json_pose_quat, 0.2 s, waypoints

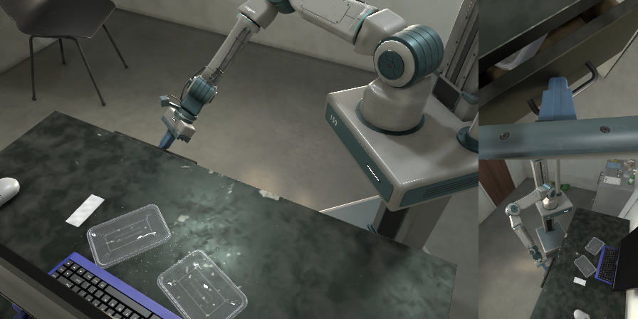R 618 -275 697, 68 19 -71, 26 -97 -1, 0. Camera 642 641 1541, -20 -68 -71, -95 30 -1
{"arm": {"position": [0.618, -0.275, 0.697], "rotation": [0.053, -0.916, -0.118, -0.379], "gripper": 0.000}}

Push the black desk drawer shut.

{"arm": {"position": [0.633, -0.258, 0.697], "rotation": [0.056, -0.916, -0.120, -0.380]}}
